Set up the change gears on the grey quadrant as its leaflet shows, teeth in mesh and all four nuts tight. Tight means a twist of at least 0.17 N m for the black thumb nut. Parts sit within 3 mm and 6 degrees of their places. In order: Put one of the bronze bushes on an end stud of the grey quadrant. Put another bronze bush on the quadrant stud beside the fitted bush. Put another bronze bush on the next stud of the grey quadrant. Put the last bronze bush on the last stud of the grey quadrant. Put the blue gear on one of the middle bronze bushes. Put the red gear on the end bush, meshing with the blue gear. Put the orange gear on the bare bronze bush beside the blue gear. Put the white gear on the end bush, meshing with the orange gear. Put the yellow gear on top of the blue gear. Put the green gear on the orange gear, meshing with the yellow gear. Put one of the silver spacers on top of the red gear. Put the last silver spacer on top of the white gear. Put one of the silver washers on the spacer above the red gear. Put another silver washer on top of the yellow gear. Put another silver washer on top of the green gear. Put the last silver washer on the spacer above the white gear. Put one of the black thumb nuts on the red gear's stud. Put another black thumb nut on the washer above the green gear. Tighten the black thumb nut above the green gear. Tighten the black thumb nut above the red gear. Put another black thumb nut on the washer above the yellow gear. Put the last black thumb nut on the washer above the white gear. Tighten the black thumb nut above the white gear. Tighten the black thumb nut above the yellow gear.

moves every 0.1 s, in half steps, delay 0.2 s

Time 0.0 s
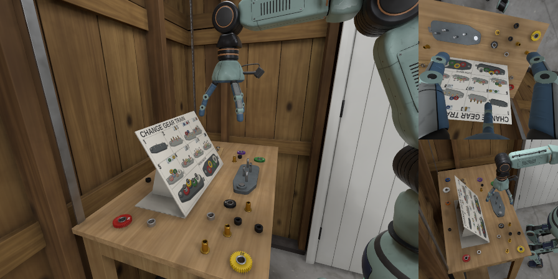C517 R512523403500600500434500425142t500418647i571541647m429541647e592463369

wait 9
R502502499t500501500i499500500m501500500
R506518494500494500500t500512500i490494500m510494500
R512536490500486500500
R518558484500484500500t500511500i491495500m509495500
R526578478500484500500t500507499i491495499m509495499
R530588473500484500500t500506500i491495500m509495500
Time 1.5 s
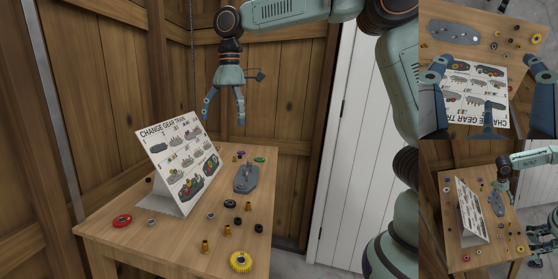C517 R513529401500600500439500421126t500429647i562535647m438535647e595462368

R532592472500484500500t500505500i491495500m509495500
R530594473500484500500t500506500i490494500m510494500
R530594473500484500500t500507500i490494500m510494500
R530594473500484500500t500508500i490494500m510494500
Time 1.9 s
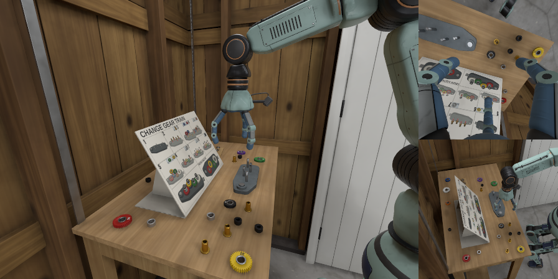C517 R520549396500600500449500414107t500436647i552530647m448530647e598461366

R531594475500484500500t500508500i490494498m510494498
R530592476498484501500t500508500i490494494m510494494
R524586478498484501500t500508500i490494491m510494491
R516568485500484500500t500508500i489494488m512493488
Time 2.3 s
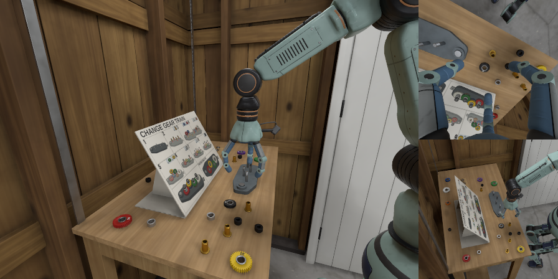C517 R526569390500600500460500408082t500446647i540523646m460523646e596461367

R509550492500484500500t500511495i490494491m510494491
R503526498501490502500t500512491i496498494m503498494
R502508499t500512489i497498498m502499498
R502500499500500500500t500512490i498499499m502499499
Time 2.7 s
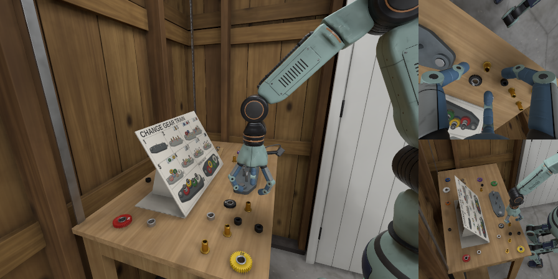C517 R529582387500600500470500405057t500455646i528516635m473516635e593463368

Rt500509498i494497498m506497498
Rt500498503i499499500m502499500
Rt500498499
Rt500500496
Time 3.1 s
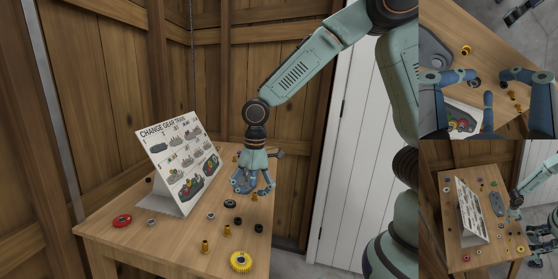C517 R530583387500600500471500404039t500471635i523513632m477513632e592463368

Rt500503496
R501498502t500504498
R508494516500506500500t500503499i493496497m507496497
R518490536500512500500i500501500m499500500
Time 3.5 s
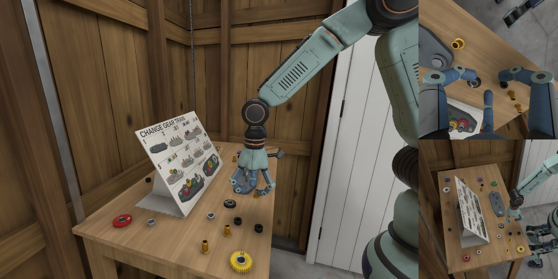C517 R530583387500600500471500404040t500471633i524513632m476514632e593463368

R532488556500514500500
R538490566500516500500
R533502557500516500500i502501501
R521514536502514499500
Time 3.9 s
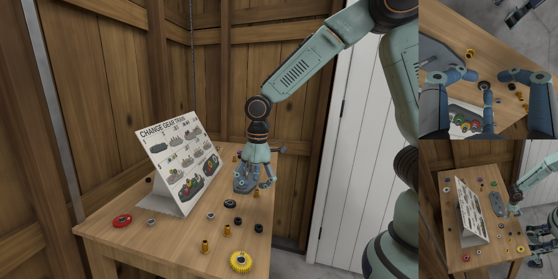C517 R536581398500600499462499408039t500472632i523514632m476513632e596462369

R509514518502508499500
hold
hold
hold
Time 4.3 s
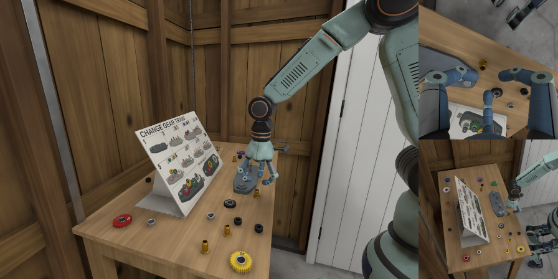C517 R538583403500600500456500410039t500473632i524514633m476513632e595463370

hold
R503512505
R508528512
R510544515
R513552516
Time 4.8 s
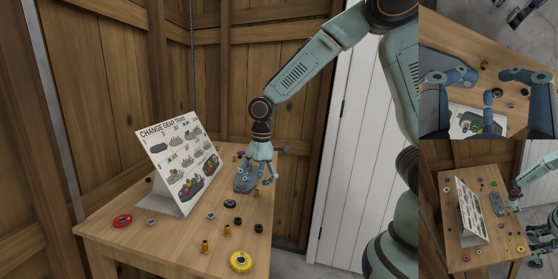C517 R539585403500600500456500410040t500473632i524514633m476514632e594463372

R509548511
R503540505
R500528500
R500520500
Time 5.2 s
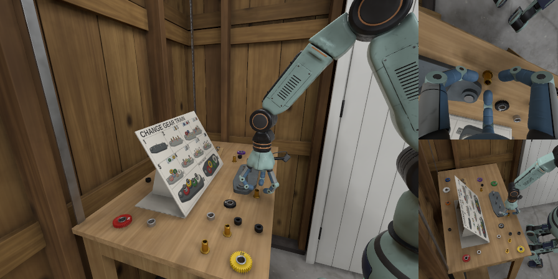C517 R541594406500600500456500410040t500473632i524514633m476514632e590466375

R500510500
hold
hold
Rt500505500i496497500m504498500
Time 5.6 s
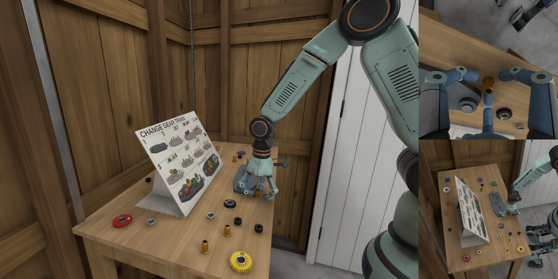C517 R541598406500600500456500410040t500473632i524514633m476514632e587468377

hold
Ri496497500m504498500
Rt500503500i495498500m504498500
Ri495498500m504498500
Rt500502500i495498500m504498500
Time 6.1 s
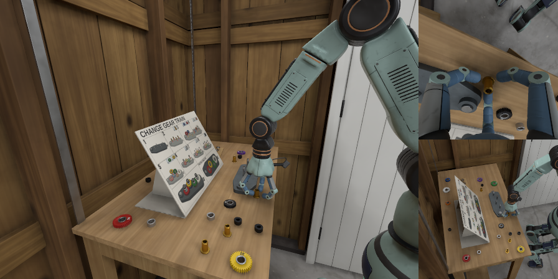C517 R541598406500600500456500410031t500477632i520511633m479512632e587468377

Rt500503500i496497500m504498500
Rt500503500i496497500m504498500
Rt500504500i496497500m504498500
Rt500504500i495497500m504498500
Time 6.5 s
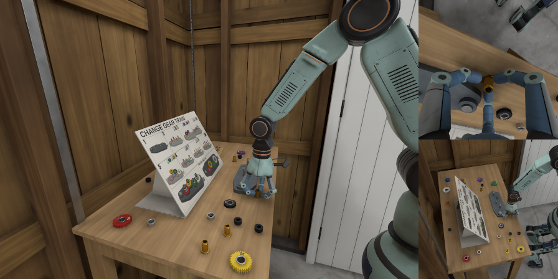C517 R541598406500600500456500410022t500480632i515509633m483509632e587468377

Rt500504500i495498500m504498500
Rt500504501i499500500m501500500
Rt500501500m499500499
Rt500501499i496498497m504498498
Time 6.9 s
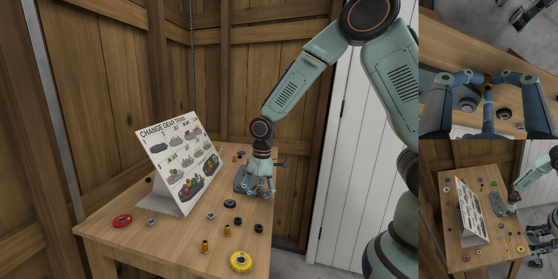C517 R541598406500600500456500410013t500485632i511506634m487508633e587468377

Rt500503496i492495494m507496495
Rt500505496i490494493m510495494
hold
Ri492496495m508496495
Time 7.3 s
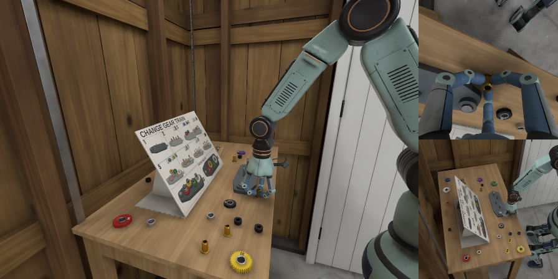C517 R541598406500600500456500410012t500485632i511506633m487507632e587468377

hold
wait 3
R500492500
R500482500
R500470500
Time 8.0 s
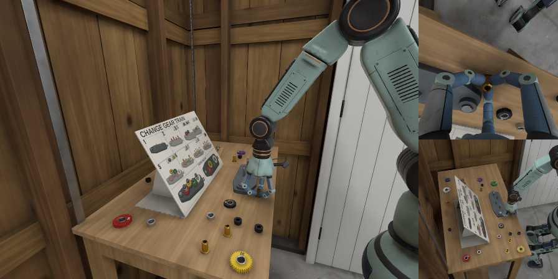C517 R541598406500600500456500410011t500486632i510505632m488507632e587467377

R499460503
R497450514500502500500
R491442530500504500500
R486444548
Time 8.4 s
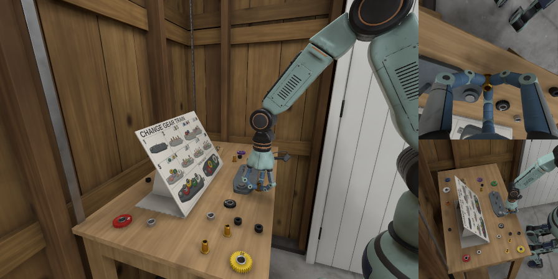C517 R541589408500600500455500411011t500486632i510505632m488507632e592465374

R483452559499504498500
R484462560
R484468556502504499500
R486476545
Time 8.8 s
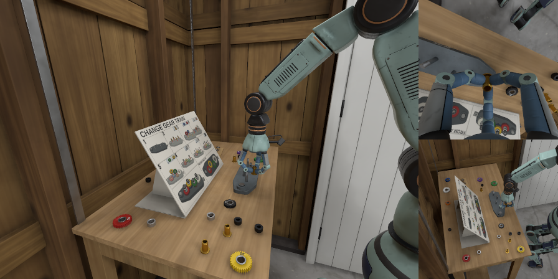C517 R538579419500600499453500412011t500486632i510505632m488507632e593465375

R490484533500502500500
R495492518500502500500
hold
R500500500
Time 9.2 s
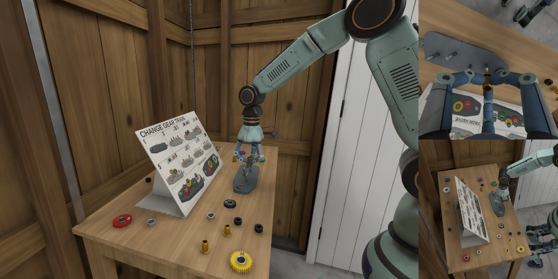C517 R535575426501600500451500413011t500486632i510505632m488507632e591466378

hold
hold
R496510501
R493518500
R493526500
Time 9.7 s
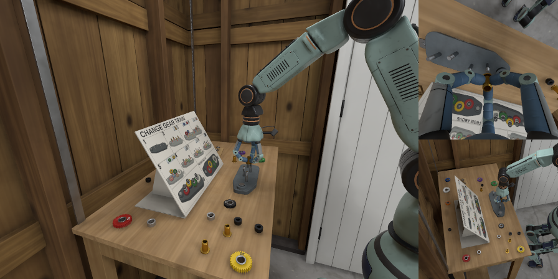C517 R535576426501600500451500413011t500486632i510505632m488507632e591467378

R496528501
R497526499
R500518500501500502500
R500514500
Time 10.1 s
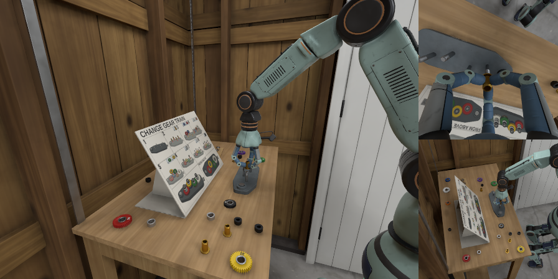C517 R534582426501600500451500413011t500486632i510505632m488507632e588468380

R500512500
R500514500
R500516500
R500522500
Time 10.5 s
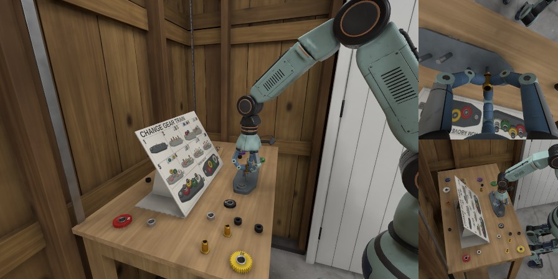C517 R534584426500600500451500413011t500486632i510505632m488507632e587469381

R500526500
R500526500
R500526500
R500524500
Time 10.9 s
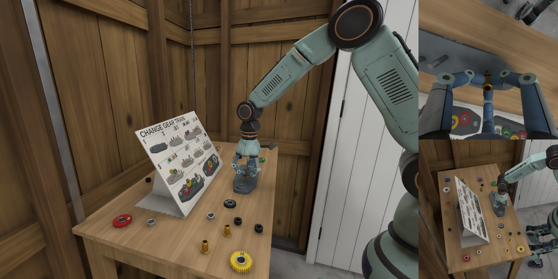C517 R534589426500600500451500413011t500486632i510505632m488507632e585470382

R500520500
R500516500
R500512500
R500506500
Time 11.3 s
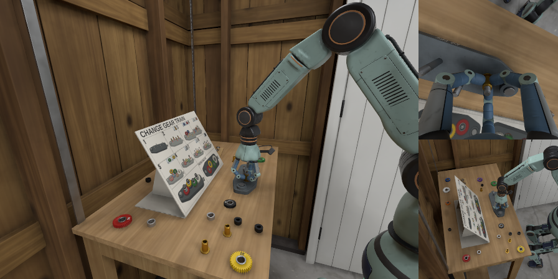C517 R534594426500600500451500413011t500486632i510505632m488507632e583473385

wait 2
Rt500502499i496498498m504498498
Rt500500501i499500500m501500500
Rt500498500i502501500m498501500
Rt500496500i504502500m496502500
Rt500490500i511506500m492505500
R500500500t500490500i511507500m491505500
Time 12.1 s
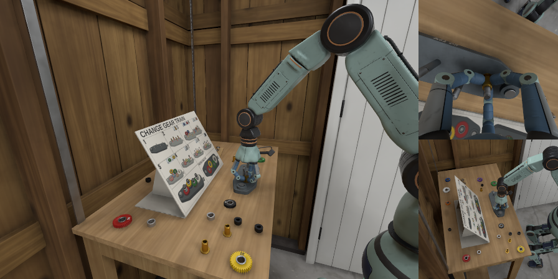C517 R534595426500600500451500413015t500483632i512506632m486508632e583473385

Rt500494500i507505500m494503500
Rt500499500
hold
hold
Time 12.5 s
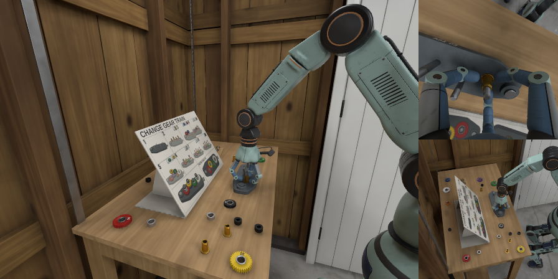C517 R534595426500600500451500413033t500475632i521512632m478512632e583473385

hold
R500498500
R500486500
R500470500
R500454507500510500500
R498440523500530500500
R498442549500542500500
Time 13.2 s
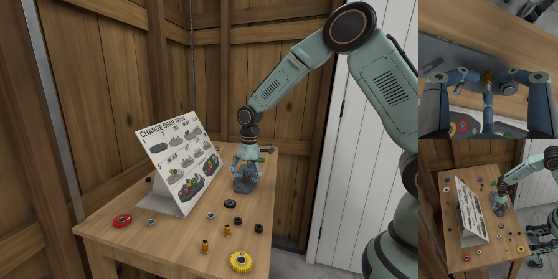C517 R534591427500600500450500413033t500476632i521512632m478512632e585471383

R495460577499546498500
R493482593499546498500
R493494600500546500500
R493498600501546502500
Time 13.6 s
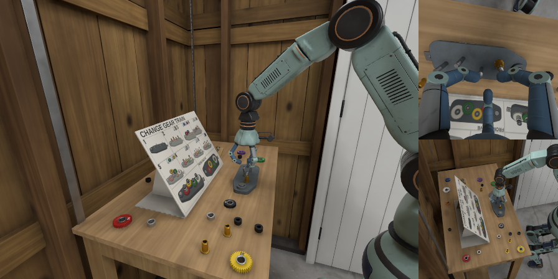C517 R533580439500600500426500433033t500476632i521512632m478512632e585473387

R493500600501546502500
R493504600500546500500
R494506601502546499500
R495508599503546501500
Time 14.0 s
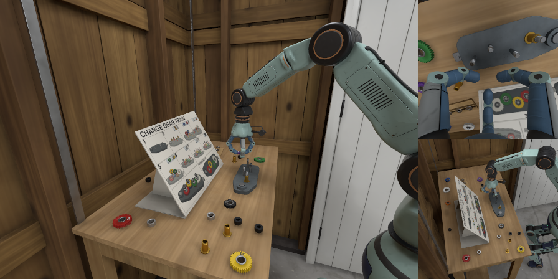C517 R532580461500600499407500462033t500476632i521512632m478512632e580483400

R493512593503546501500
R494520575501546502500
R497526550501546502500
R498522525501536502500
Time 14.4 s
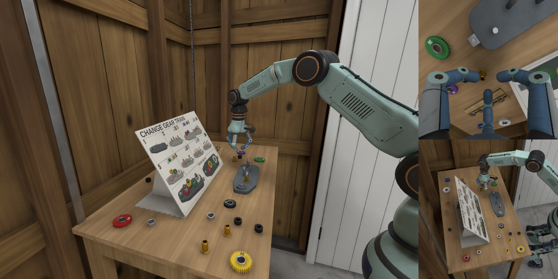C517 R531582481500600500400500496033t500476632i521512632m478512632e577497413

R500510507502516499500
hold
R500500500
hold
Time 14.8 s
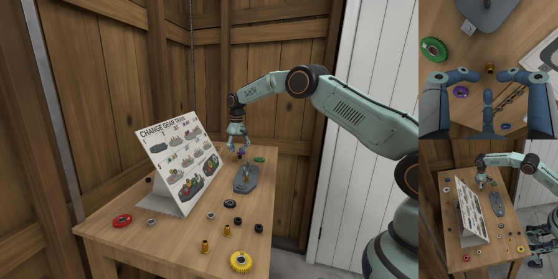C517 R531585486500600500401500517033t500476632i521512632m478512632e576501415

hold
hold
R496518501
R492536503
R493550504
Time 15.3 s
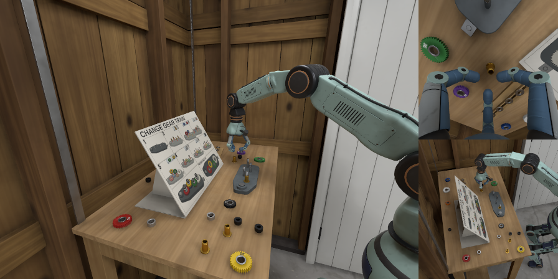C517 R531587486500600500401500516033t500476632i521512632m478512632e576502415

R495550503
R497542499
R499526498
R500514500
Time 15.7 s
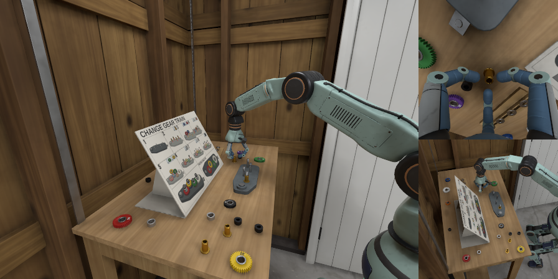C517 R529597487500600500401500516033t500476632i521512632m478512632e574507417

hold
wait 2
Rt500506500i496498500m504498500
hold
Ri496497500
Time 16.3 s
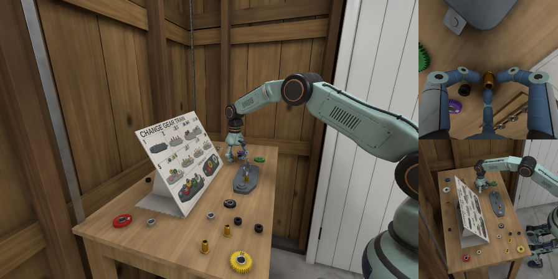C517 R529598487500600500401500516033t500476632i521512632m478512632e574507418

Rt500503500i496497500m504498500
Rt500502500i496497500m504498500
Rt500503500i496498500
Rt500503500i496498500m504498500
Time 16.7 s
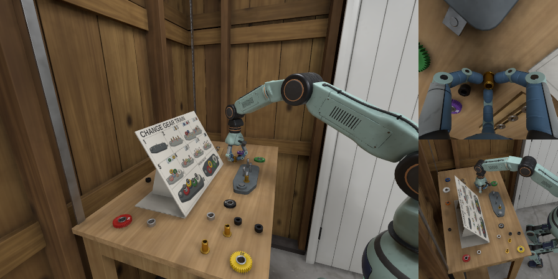C517 R529598487500600500401500516022t500482632i516509632m483510632e574507418

Rt500503500i496498500m504498500
Rt500504500i496498500
Rt500499500i500500499m504498500
Rt500500499i498498498m501499499
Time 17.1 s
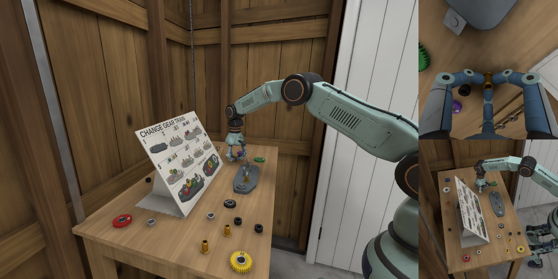C517 R529598487500600500401500516014t500485632i513508633m487507632e574507418

Rt500502498i495496496m504498497
Rt500505497i493496496m504498496
hold
Ri495497497
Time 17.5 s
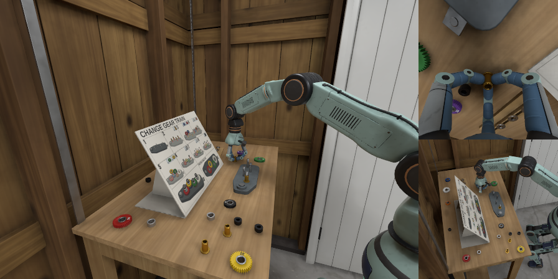C517 R529598487500600500401500516013t500484632i512507632m488507632e574507418

Rm504498498
hold
hold
R500490500
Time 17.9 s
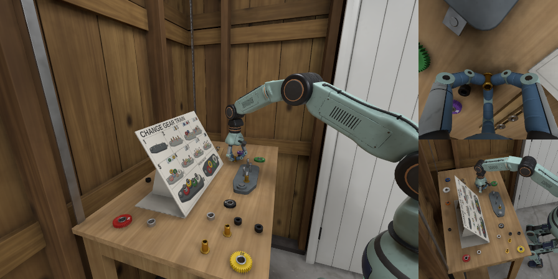C517 R529598487500600500401500516012t500485632i511507632m488507631e574507418

R499480498
R501468494
R502458484
R505452463498500501500
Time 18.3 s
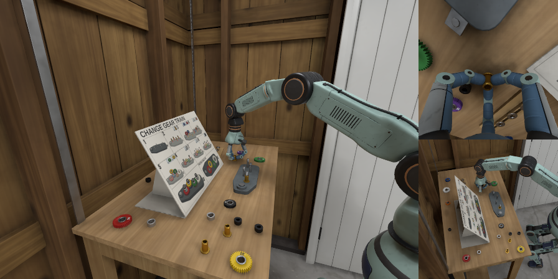C517 R529596487500600500401500516012t500485632i511507632m488507632e575505417

R507454441
R509460425
R509466418i494495496m506497496
R508472416t500505497m506496496
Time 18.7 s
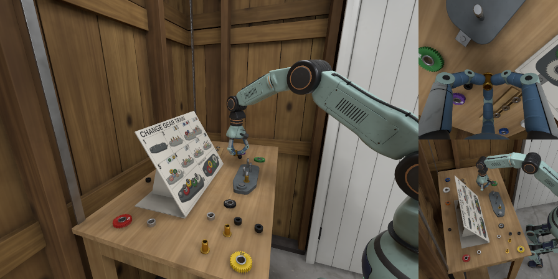C517 R530586477500600500401500516012t500485632i511507632m488507632e578492408

R509476415i493495495m507496496
R509478415
R509478415
R508480421
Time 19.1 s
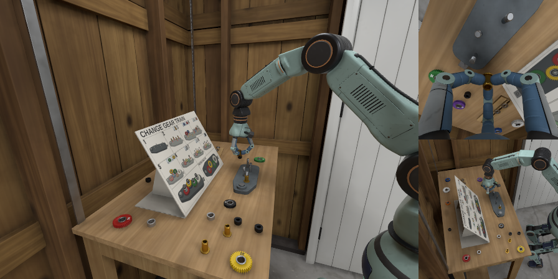C517 R532580459500600500401500516011t500485632i511507632m489506631e582479395

R508482428
R506484443i495495497m505497497
R504488459i494495496m506497496
R503496479i495495496m505497496
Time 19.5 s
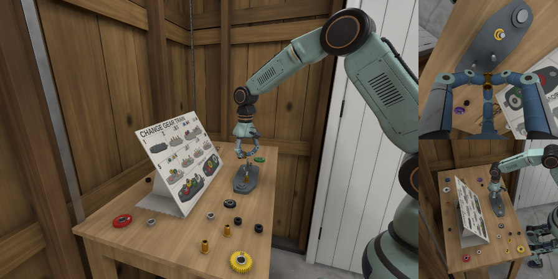C517 R534576442500600500401500516011t500485632i511507632m489506632e587471386

Rt500504498i495496497m504498498
hold
hold
Rm504498497
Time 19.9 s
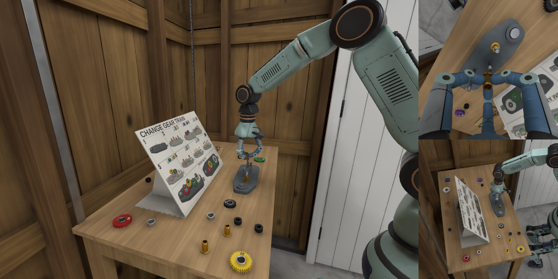C517 R534575438500600500401500516011t500485632i512506633m489506632e588470384

hold
hold
R496506501
R490516499
